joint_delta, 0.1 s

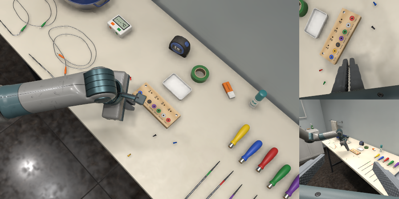R joints 47 23 -26 94 -71 83 -37, 595 -19 402, -18 95 -27, 97 13 -21, 128. L joints -14 48 23 97 41 -80 162, 431 706 48, 27 21 -94, -11 -96 -24, 5. Torso joints 827. Camera 440 331 934, 5 41 -91, 100 2 7

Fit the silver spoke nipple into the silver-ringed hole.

R501499500499500500501500 L514380551565348596625501 T499
